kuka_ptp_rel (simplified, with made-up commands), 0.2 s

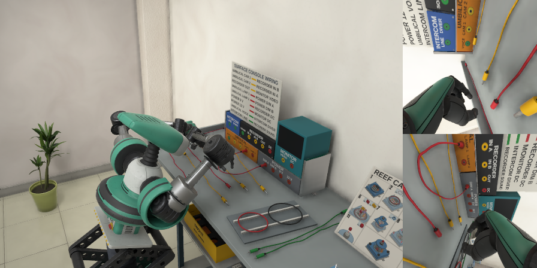R joints 153 6 -106 104 83 -111 68, 499 -43 104, 3 -74 -67, 100 -1 5, 13, tips 15 27 124, 15 67 125, 6 43 73, -10 40 66, -21 39 59. L joints 8 101 25 133 47 -91 31, 510 419 71, 3 74 -67, -100 -1 -5, 12, tips 15 -27 125, 15 -67 126, 7 -43 74, -10 -40 66, -21 -39 59. Torso joints 83. Base. Camera -266 -1228 948, 42 80 -43, 88 -47 0

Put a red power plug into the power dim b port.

R: PTP_REL {A1 -1.78, A2 -0.78, A3 -1.27, A4 1.13, A5 -0.86, A6 0.67, A7 2.68}
L: PTP_REL {A1 1.42, A2 -2.08, A3 -0.43, A4 1.52, A5 -0.64, A6 -1.88, A7 -0.87}
L: GRIP(12.2)
